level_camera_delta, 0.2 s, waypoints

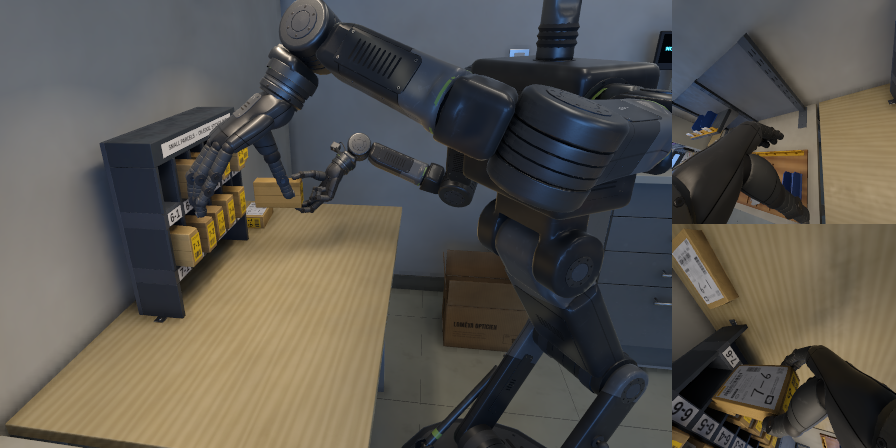R -122 437 1251, -89 1 -46, 0 100 3, 73, tips 17 3 124, 24 91 125, 6 91 125, -10 42 56, -22 42 51. L -127 209 585, 0 100 0, 94 0 33, 96, tips 15 12 123, 21 -106 124, 4 -106 125, -13 -107 122, -28 -104 102. Base. Camera 1412, -1 40 92, 100 3 0

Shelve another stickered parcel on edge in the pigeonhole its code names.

R493499504497504501485t501523499i500487500m500489499r500500500l501500500 L500500500500500500500t500500500 B500500500
